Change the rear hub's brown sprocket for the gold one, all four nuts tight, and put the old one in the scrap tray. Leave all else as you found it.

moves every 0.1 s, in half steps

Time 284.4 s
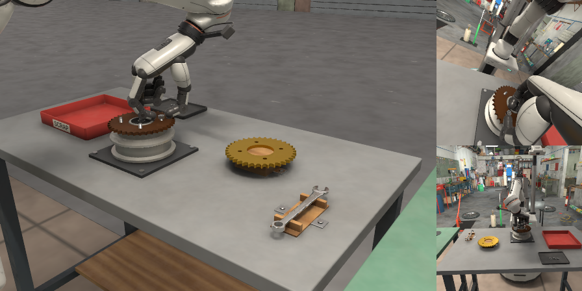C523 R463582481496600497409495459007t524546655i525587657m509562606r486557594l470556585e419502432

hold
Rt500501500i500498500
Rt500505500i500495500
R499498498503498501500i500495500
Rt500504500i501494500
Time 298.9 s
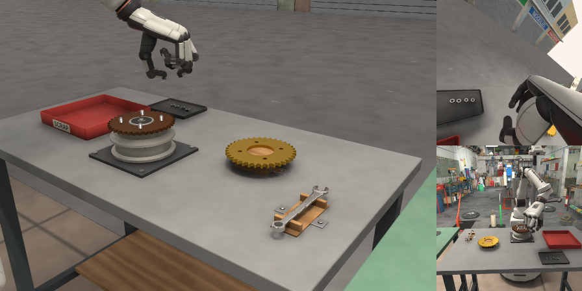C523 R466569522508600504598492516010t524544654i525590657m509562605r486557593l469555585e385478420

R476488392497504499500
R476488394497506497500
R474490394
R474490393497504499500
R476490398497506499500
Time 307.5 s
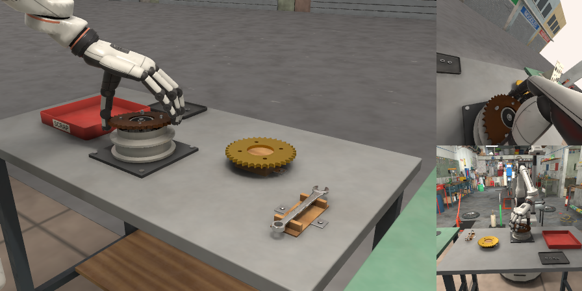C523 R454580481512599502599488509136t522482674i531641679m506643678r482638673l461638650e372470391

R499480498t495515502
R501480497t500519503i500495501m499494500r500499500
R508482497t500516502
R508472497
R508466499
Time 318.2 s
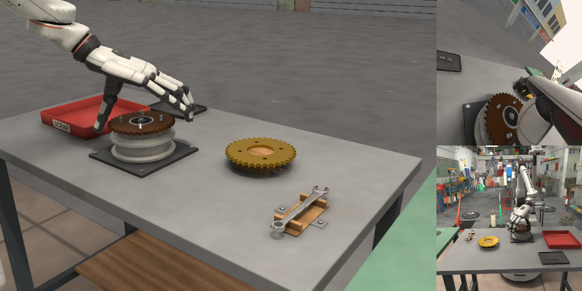C523 R454584481512599502599488509136t521462663i530668663m506669664r482670659l460665632e373470393

Ri500501500
Rt500501500i500498501m500498501
Rt500501500i500499500m500500501
hold
Ri500501500m500501500
R502498499
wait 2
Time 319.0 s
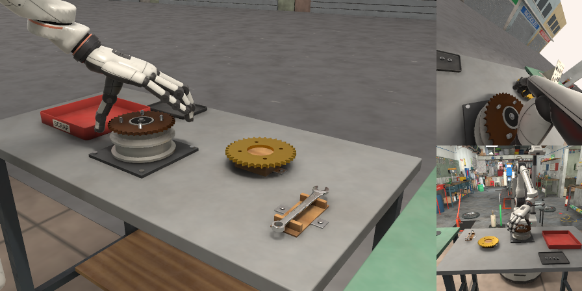C523 R454584481512599502599488509136t521465663i530668664m506669665r482670659l460664633e373470393

hold
Rt500505503i500494504m500494504r500495504l500494505
hold
Ri500495504m500494504r500495504l500494505
Ri500496504m500495504r500495504l499494504
Ri500496503m500496503r500495504l499491506
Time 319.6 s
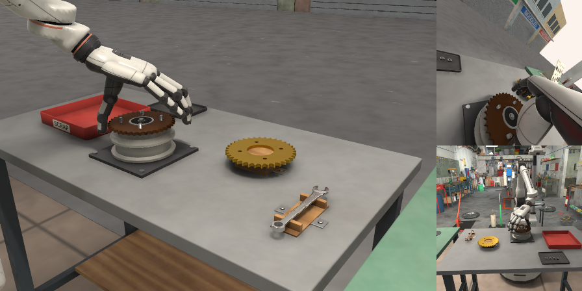C523 R454584481512599502599488509136t521470667i530662669m506661671r482663665l460654641e373470393

Rt500501501i500494504m500495504r500495504l500496503
Rt500504502i500493504m500495503r500494503l500495503
Rt500505503m500495503r500494503l500496503
Rt500505503i500494503m500494503r500494503l500495503
Rt500504503i500494503m500495503r500496503l500498501
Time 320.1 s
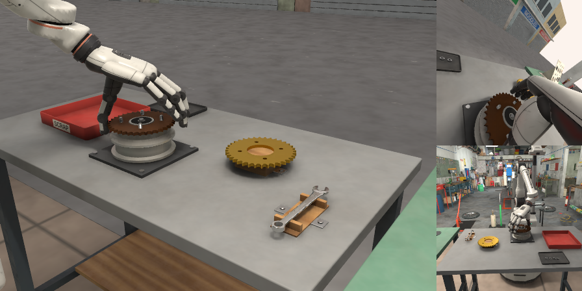C523 R454584481512599502599488509136t521475670i529653675m506653676r482654670l460646647e373470393

Rt500505503m500495503r500496502
Rt500505503i500496502m500495501r500496502
Rt500501500i500496501m500495500r500495501l500501500
Ri500497501m500495500r500496501
Rm500494501r500495500
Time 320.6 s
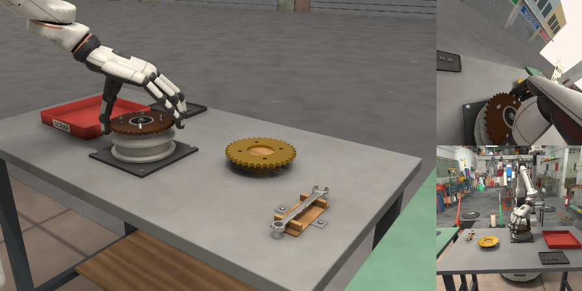C523 R454584481512599502599488509136t521477671i529646677m506645678r482648672l460646646e373470393

Ri501494501m500494501r500494500l501498501
Rt500499500i501493501m500495500r500494500
Rm500501500r500494500
Rt500505502i500499501m500500499r500495500l500497502
Rt500517504i499495501m500497500l500494503
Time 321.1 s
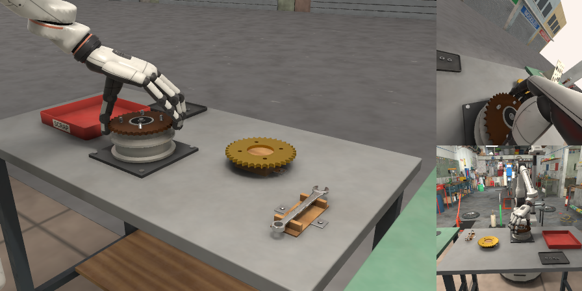C523 R454584481512599502599488509136t521478672i530642678m506642678r483638672l460643648e373470393

Rt500527506i499488503m500493501
Rt500526505i499485503m500492501r500496501
Rt500522504i499483503m500490501r500494501
Rr500493501
Rt499522503r501494501
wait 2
R502498499
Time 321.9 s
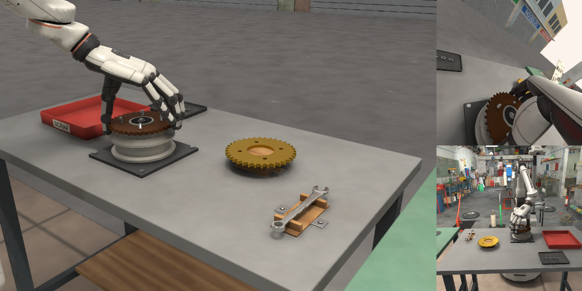C523 R453583481511599502599489510136t522484674i530644678m505644678r482639673l461635652e373470393

R501496497t498520503i499481504m501488501r501494501
R502492499
R502490499
R502486499t496519502m500487500r501494501
R502484499
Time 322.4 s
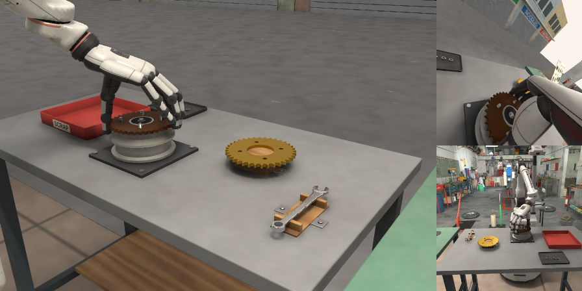C523 R453583481511599502599488510136t523484674i531645678m506645678r482640673l461635652e372470392

R504484499
R504488499
hold
hold
R502488499t495517502i498478504m501486501r501494501
R499484498
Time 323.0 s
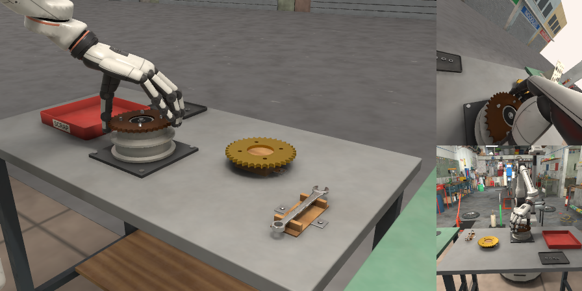C523 R453582481512599502599488510136t522485674i531646678m505645678r482641673l461635652e372470392

R499482498
R501482497
R501482497
R501482497
R499478498
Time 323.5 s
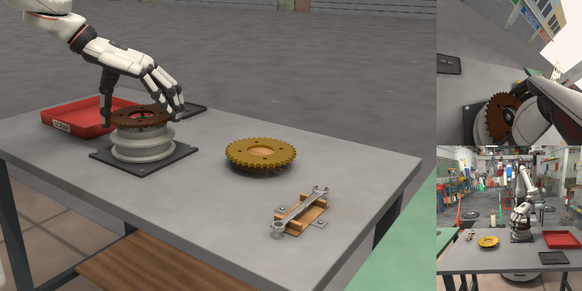C523 R453579481512599502599488510136t522485674i531646678m506646678r482641673l461635652e371470390

R499474498t494516502r502494501
R499468498
R499464498
R500472500
hold
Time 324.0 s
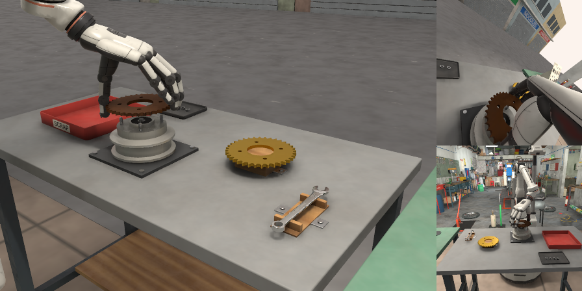C523 R453572481512599502599488509136t520484674i531645678m506646678r483641673l461635652e370470387

hold
hold
hold
R495484504t497515502i497477504
R486474516
R472474536
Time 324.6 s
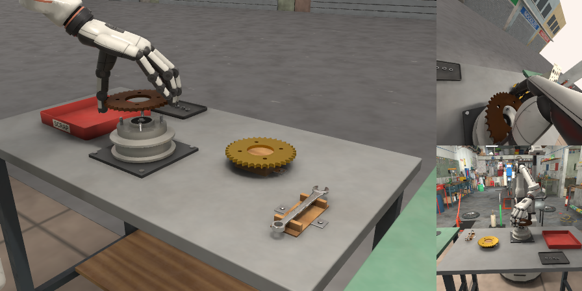C523 R452570483512599502599488509136t520484674i530645678m506645678r483641673l461636652e370470388

R461484550499500503500
R453490564
R451492569
R449492570501500502500
R450490567501500504500
